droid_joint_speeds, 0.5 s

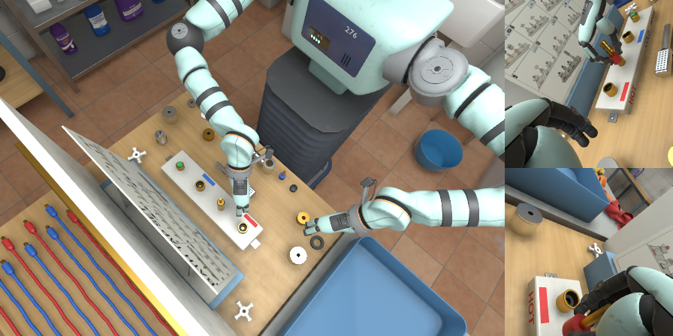R joints 76 22 -78 87 65 -62 61, 478 107 105, -1 0 -100, 69 72 -1, 14, tips 13 26 104, 20 52 106, 5 52 105. L joints 61 99 -80 132 68 -33 42, 387 299 153, 0 0 -100, -84 54 0, 45, tips 12 -10 105, 20 -68 105, 5 -68 105. Torso joints 274. Base. Camera 653 234 881, -32 -22 -92, -71 70 9

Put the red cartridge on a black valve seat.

[0.06, -0.38, 0.02, -0.68, 0.13, 0.24, -0.44, 0.99, 0.000, 0.000, 0.000, 0.000, 0.000, 0.000, 0.000, 0.000, 0.000, 0.00, 0.00, 0.00, 0.00, 0.00, -0.01, 0.01, 0.43, 0.000, 0.000, 0.000, 0.000, 0.000, 0.000, 0.000, 0.000, 0.000, -0.001, 0.000, 0.000, 0.000]
